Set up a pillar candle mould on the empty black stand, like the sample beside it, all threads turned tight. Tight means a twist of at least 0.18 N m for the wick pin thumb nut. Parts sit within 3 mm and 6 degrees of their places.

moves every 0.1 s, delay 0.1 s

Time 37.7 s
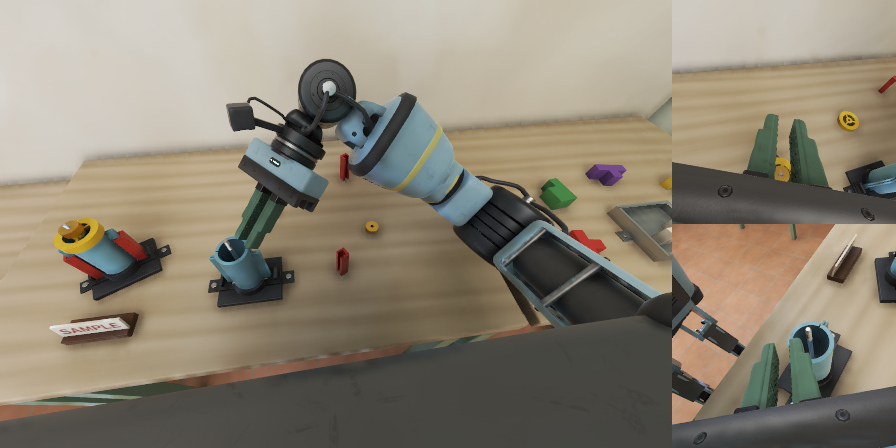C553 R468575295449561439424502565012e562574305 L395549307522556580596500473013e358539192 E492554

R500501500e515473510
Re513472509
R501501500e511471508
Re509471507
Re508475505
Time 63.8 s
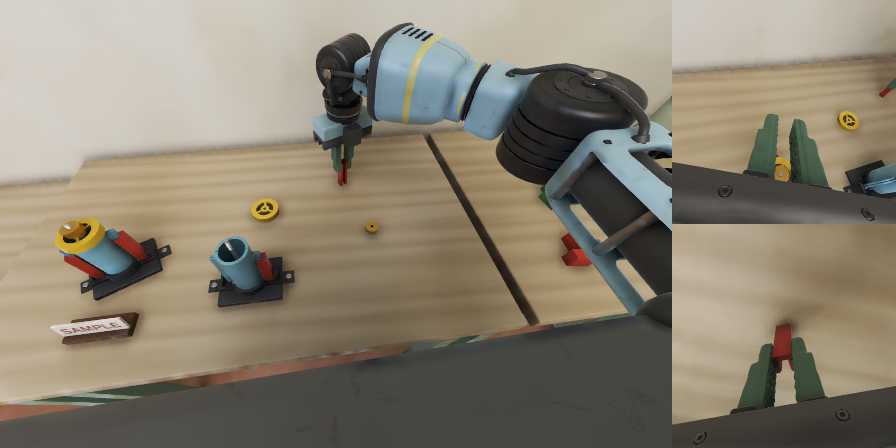C553 R502599361500600500586500551016e560541311 L395550307522556580596500473013e358539192 E492554

hold
hold
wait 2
R500500500500500500518
hold
hold
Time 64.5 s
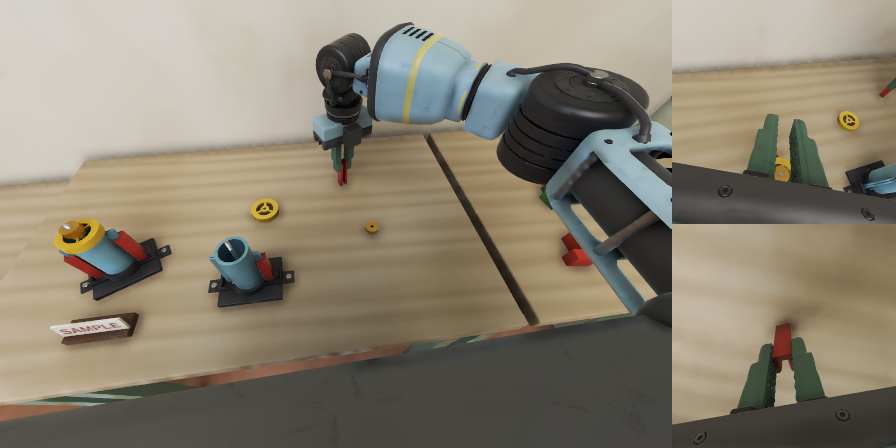C553 R502599361500600500586500551024e561541311 L395550307522556580596500473013e359539192 E492554

hold
hold
hold
hold
R500488500500500500511
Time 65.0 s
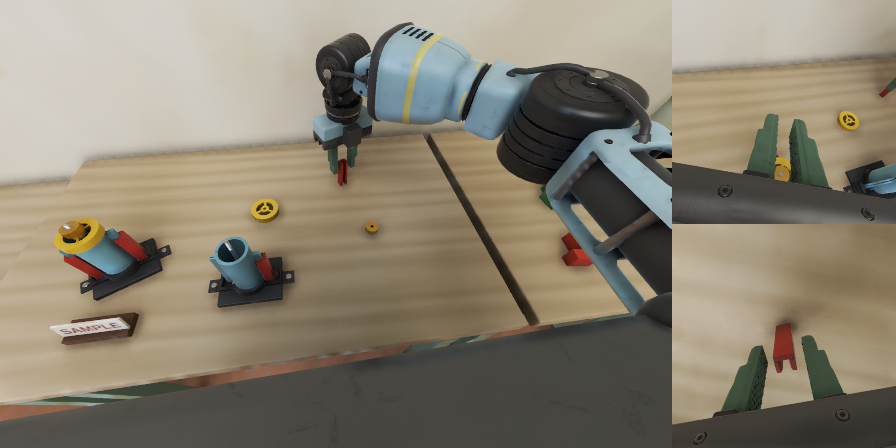C553 R502599361500600500586500551034e561541311 L395550307522556580596500473013e359539192 E492554

R500478500
R500478500
R500485500
R500492501
hold
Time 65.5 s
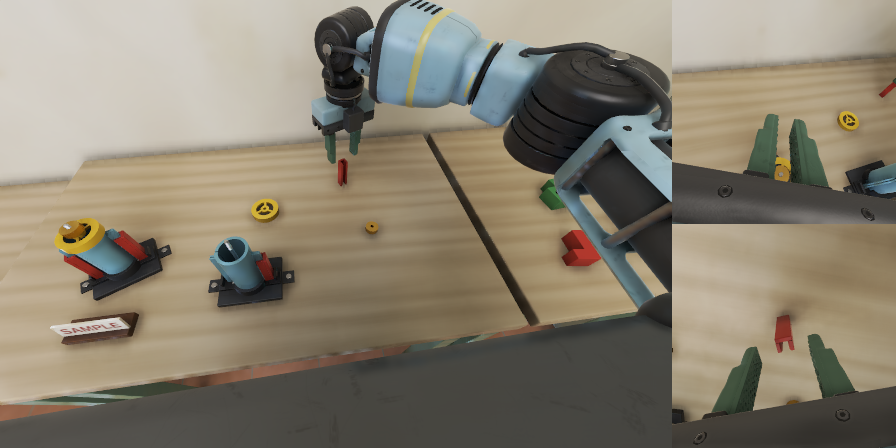C553 R502590361500600500586500551045e560536311 L395550307522556580596500473013e359539192 E492554

hold
hold
R500506500500501500489
R500513500500502500500
R500517499500502500500
R500516499
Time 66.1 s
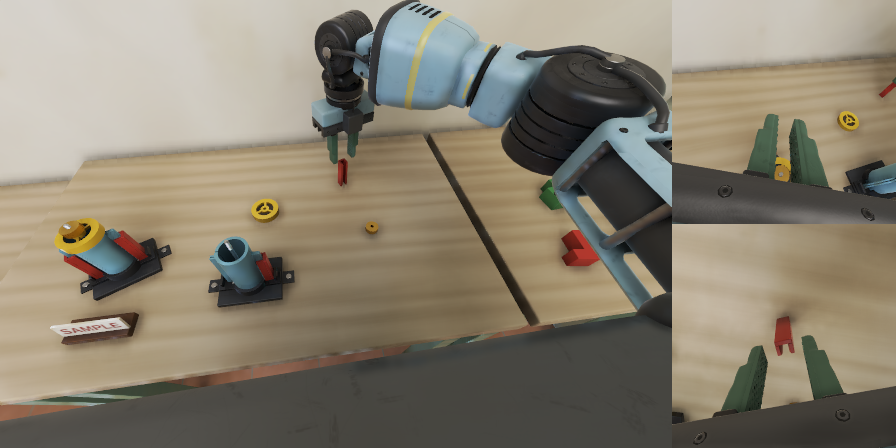C553 R502594361500600500587500550034e561539311 L395550307522556580596500473013e359539192 E492554

R500514500
R500510500
R500505500
hold
hold
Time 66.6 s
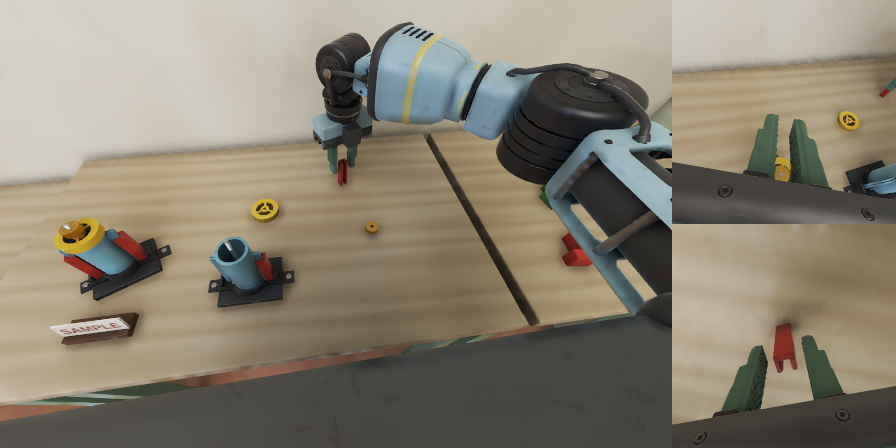C553 R502599361500600500587500549034e560541311 L395550307522556580596500473013e359539192 E492554

R500500500500500500466
hold
hold
hold
R500499500
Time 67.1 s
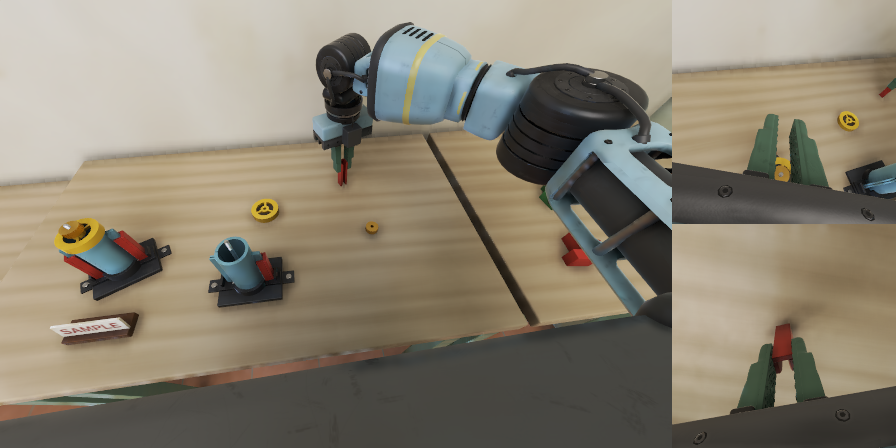C553 R502599361500600500587500549016e560541311 L395550307522556580596500473013e359539192 E492554

R500494500
R501490500
R501492500
hold
hold
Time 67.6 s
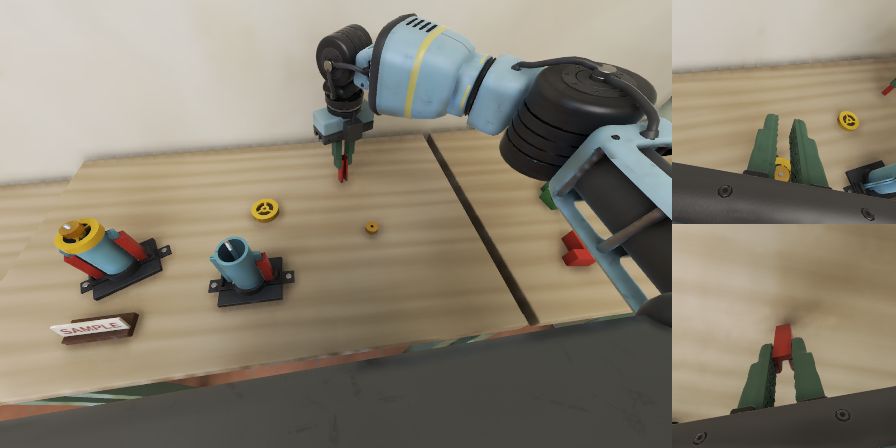C553 R503596361500600500587500549016e561540311 L395550307522556580596500473013e359539192 E492554

hold
R500501500
R500503500
R500506500
R500506500500500499500
R500506500
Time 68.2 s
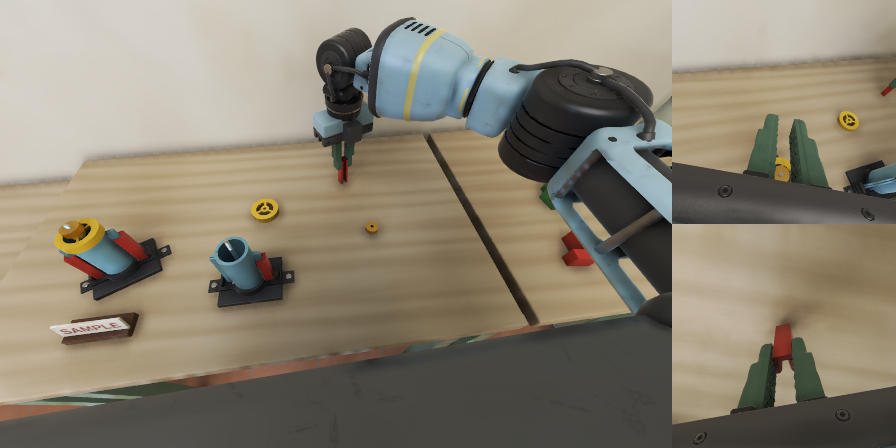C553 R503598361500600500587500549016e560540311 L395550307522556580596500473013e358539192 E492554

R500506500499500500500
R500506500499500500500
R500500500500500500500
hold
hold
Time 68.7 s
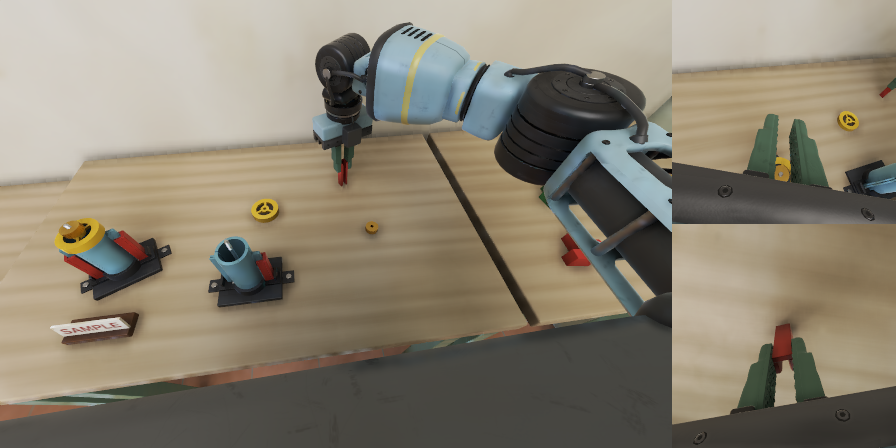C553 R503599361500600499587500549016e560541311 L395550307522556580596500473013e359539192 E492554

hold
hold
hold
R500500500500500500518
hold
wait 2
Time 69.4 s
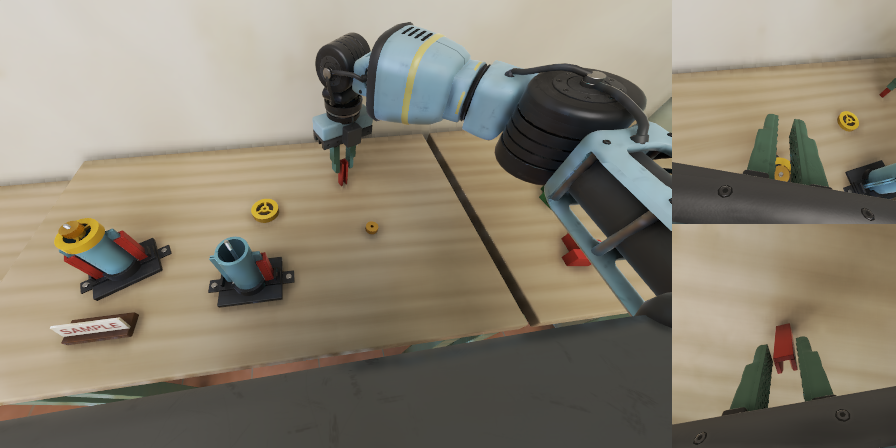C553 R503599361500600499587500549034e560541311 L395550307522556580596500473013e359539192 E492554

hold
hold
hold
hold
R500488500500500500511
R500478500
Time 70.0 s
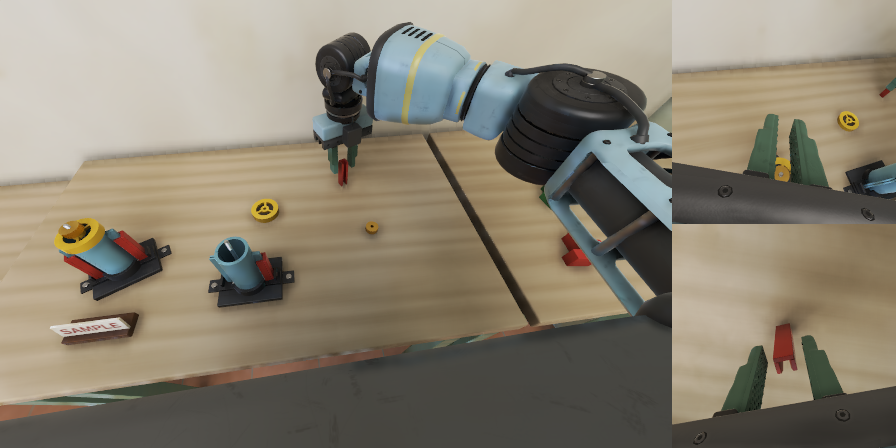C553 R503599361501600499587500549034e560540311 L395550307522556580596500473013e359539192 E492554

R500478500
R500485500
R500492500
hold
hold
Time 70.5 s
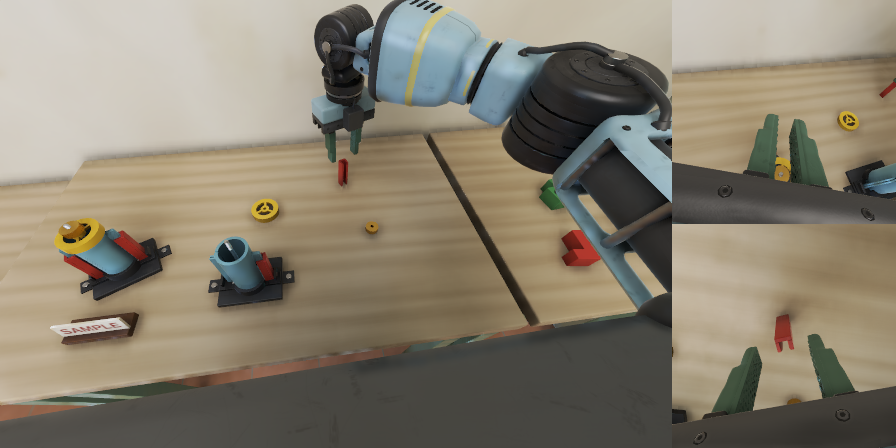C553 R503590361500600499587500549045e560537311 L395550307522556580596500473013e359539192 E492554

hold
R500507500501501501489
R500513500
R501516500500501500500
R500516500
R499514500
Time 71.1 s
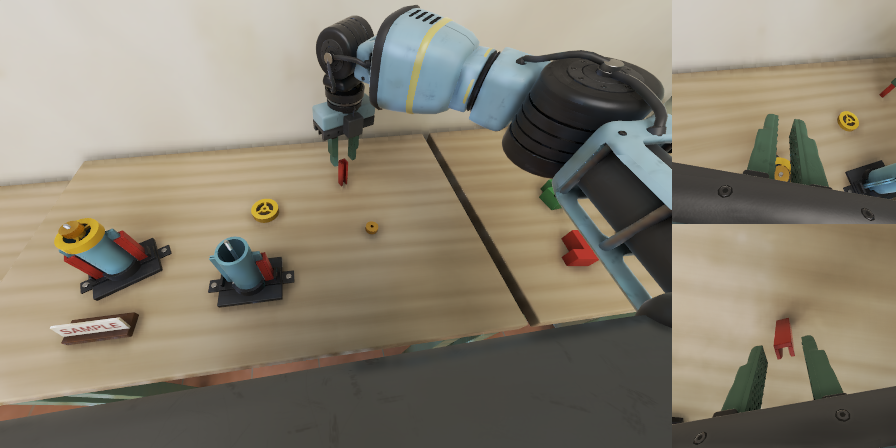C553 R503595361500600500588500548034e561540311 L395550307522556580596500473013e358539192 E492554

R500510500
hold
hold
R500500500
hold
R500500500500500500466
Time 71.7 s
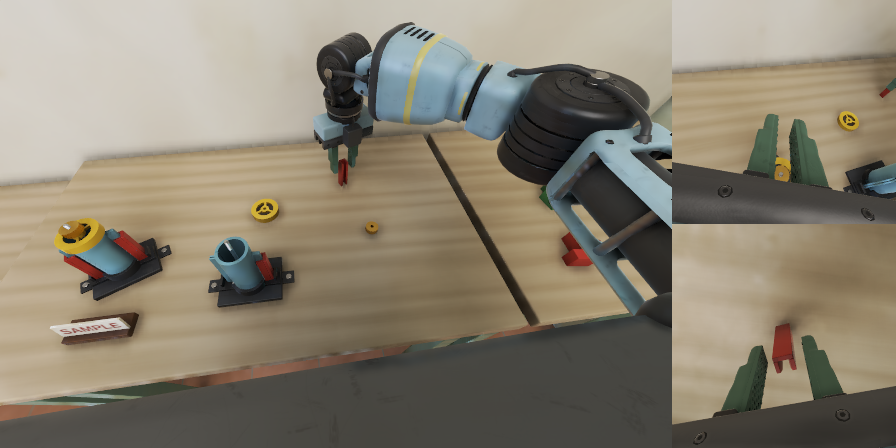C553 R503599361500600500588500548034e561541311 L395550307522556580596500473013e359539192 E492554

hold
hold
hold
R500499500
R499495500
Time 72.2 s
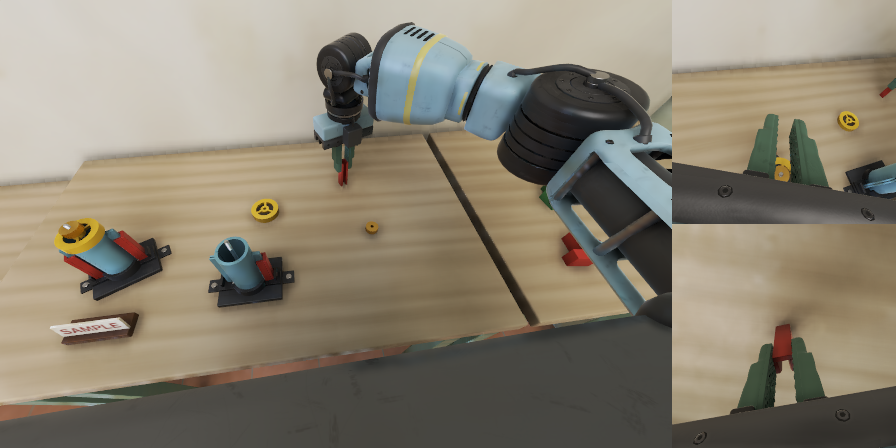C553 R503599361500600500588500548016e561541311 L395550307522556580596500473013e359539192 E492554

R499490499
R499492499
R500497500
hold
hold
hold
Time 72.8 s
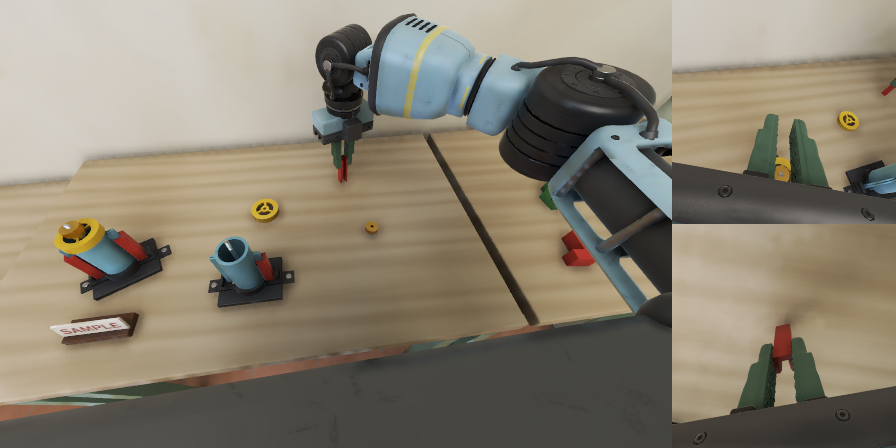C553 R502596361500600500588500548016e561540311 L395550307522556580596500473013e359539192 E492554

R500502500
R500505500
R500506500
R500506500
R500506500
R500506500
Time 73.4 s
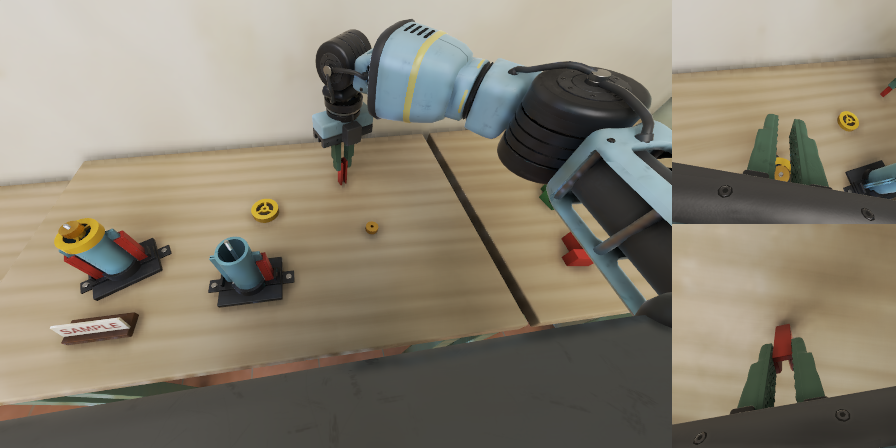C553 R502599361500600500588500548016e561541311 L395550307522556580596500473013e359539192 E492554

R500506500
R500500500
hold
hold
hold
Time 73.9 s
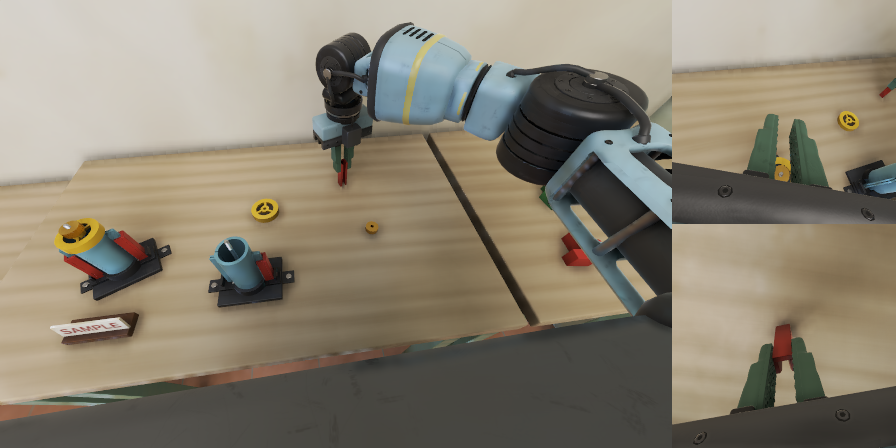C553 R502599361500600500588500548016e561541311 L395550307522556580596500473013e359539192 E492554

hold
hold
R500500500500500500518
hold
hold
hold
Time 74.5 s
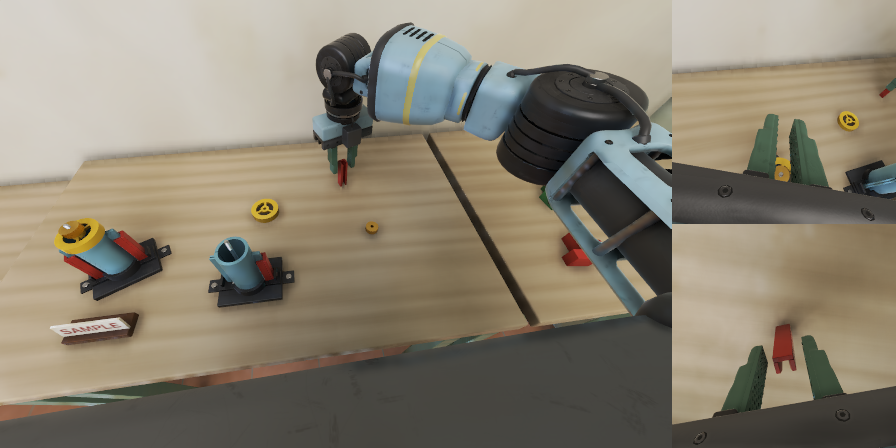C553 R502599361500600500588500548034e561541311 L395550307522556580596500473013e359539192 E492554

hold
hold
R500500500500500500466
hold
hold
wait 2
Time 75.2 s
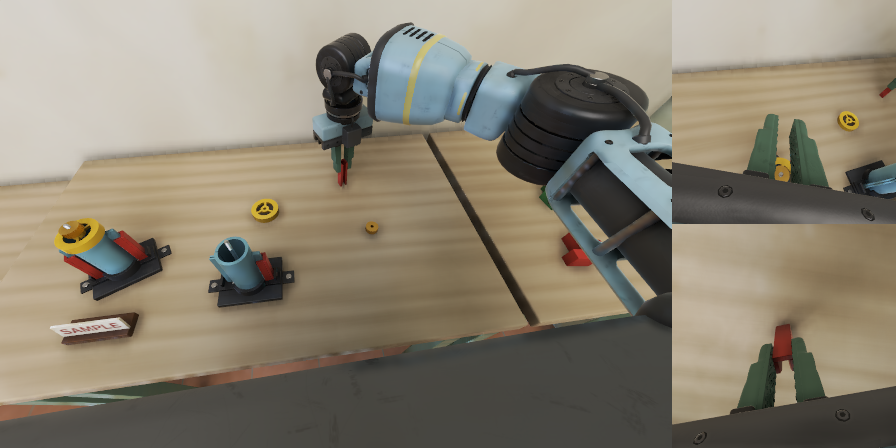C553 R502599361500600500588500548016e561541311 L395550307522556580596500473013e359539192 E492554

hold
R500494500
R500484500
R498473498500499500500
R494465494500496500500
R490464488500492500500
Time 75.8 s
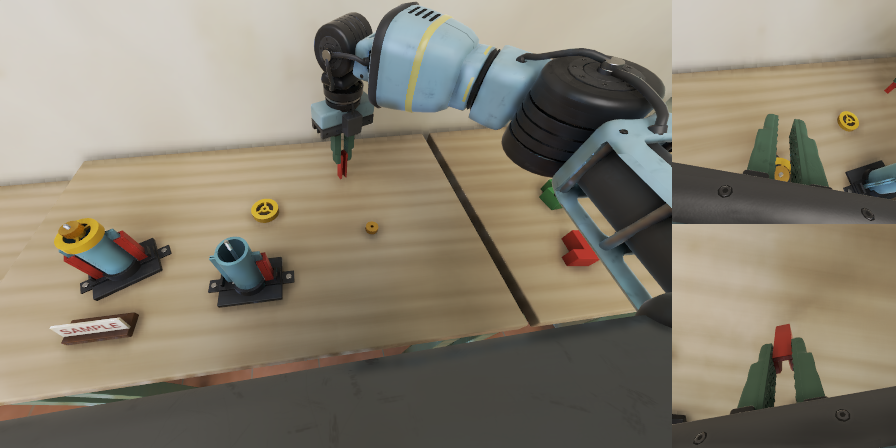C553 R501588360500600500586500550016e561536311 L395550307522556580596500473013e358539192 E492554

R486469483499490500500
R488480485499492500500
R494491493500496500500
R498498498
R500500500
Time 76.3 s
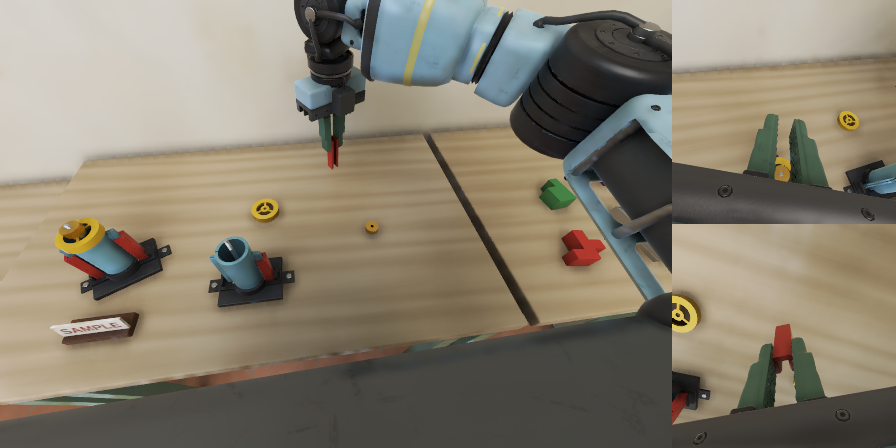C553 R497579354500600500580500560016e560531310 L395550307522556580596500473013e358539192 E492554

hold
B500502500
B500509500
B500518500
B500524500
B500527500
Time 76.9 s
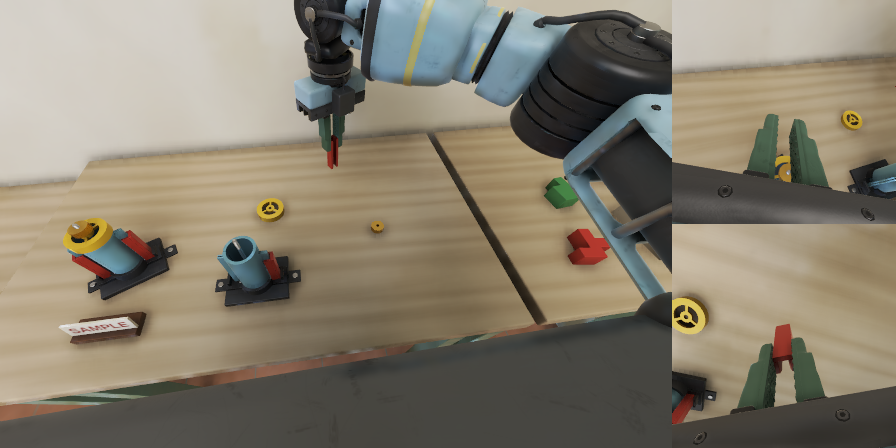C553 R497579354499600500580500560016e560531310 L395550307522556580596500473013e358539192 E492554

B500525500
B500520500
B500511500
hold
hold
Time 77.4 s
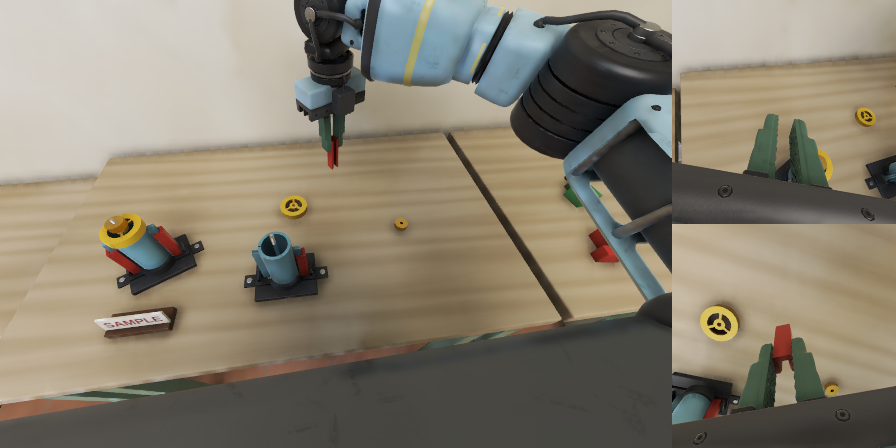C553 R497579354500600500580500560016e560531310 L395550307523556580596500473013e359539192 E492554

hold
hold
hold
hold
hold
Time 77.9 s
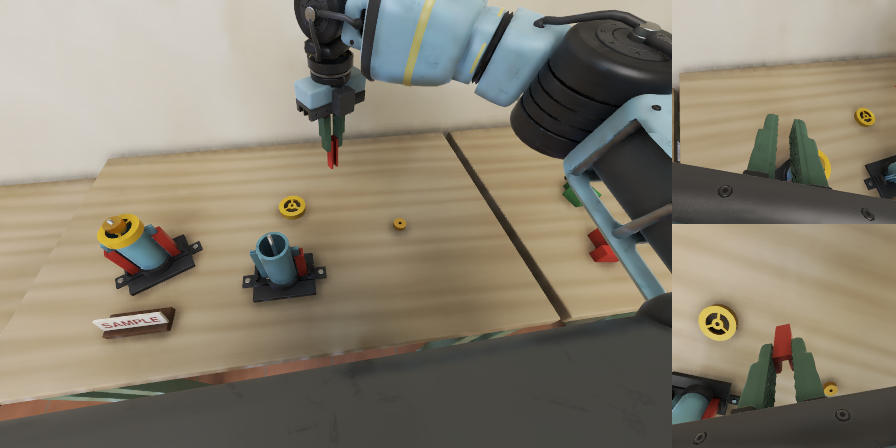C553 R497579354500600500580500560016e560531310 L395550307522556580596500473013e359539192 E492554

hold
R496491494500498500500
R490483485500494500500
R481481472500485500500
R473484460500477500500
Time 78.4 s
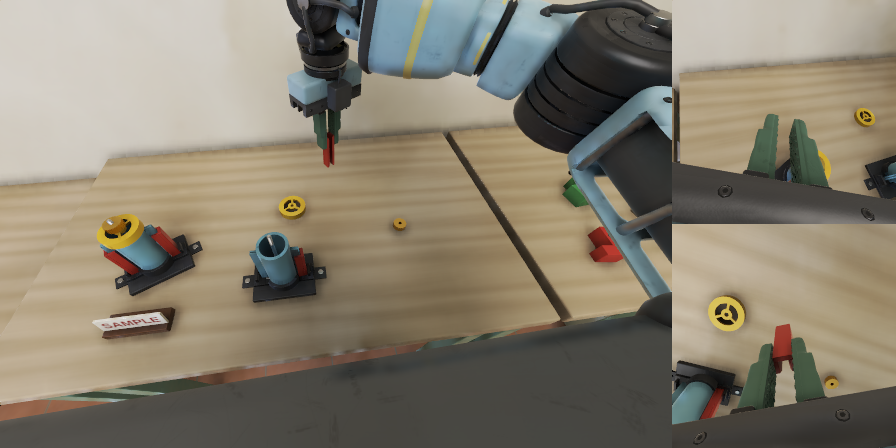C553 R493574348500600500573500568016e559528310 L395550307522556580596500473013e358539192 E492554

R469486454500474500500
R469490453499473499500
R469493453499473499500
R470495453499473500500
R470496453499473501500
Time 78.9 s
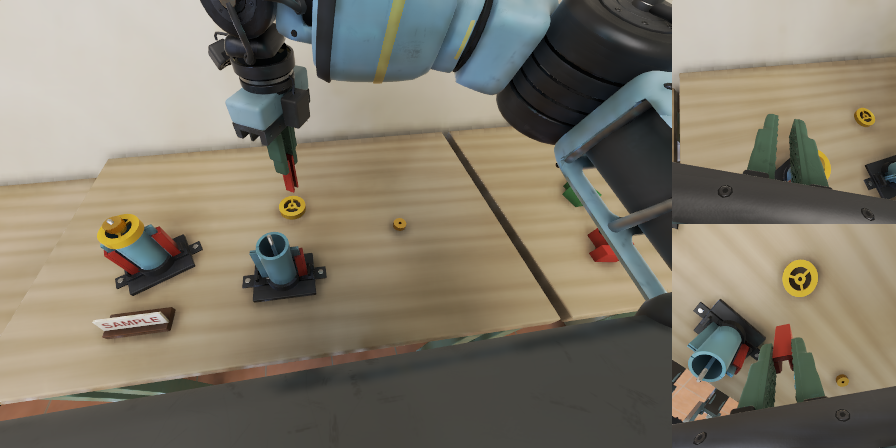C553 R476568322500600500530500595016e551525308 L395550307522556580596500473013e359539192 E492554

R471497453499474500500
R474500455500476500500
R478503460500479500500
R487507471499486500500
R495509481499492500500
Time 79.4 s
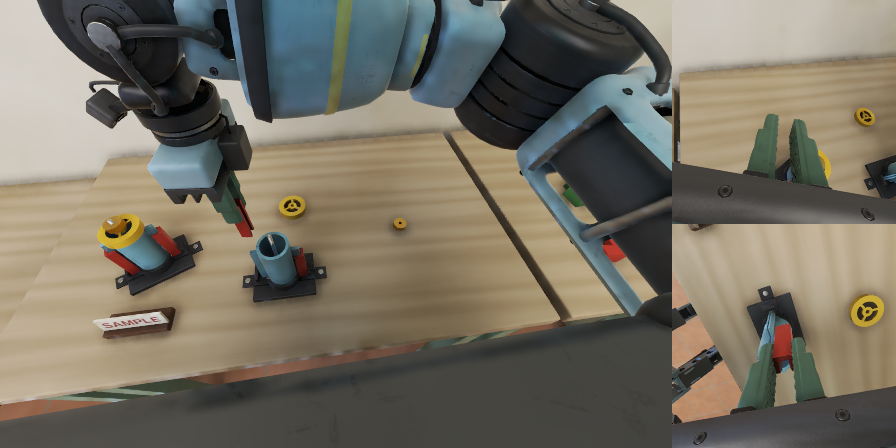C553 R464569300501600500490500599016e539525306 L395550307522556580596500473013e359539192 E492554

R500506491
R500503497500499500500
R500501500
hold
hold
R502501500
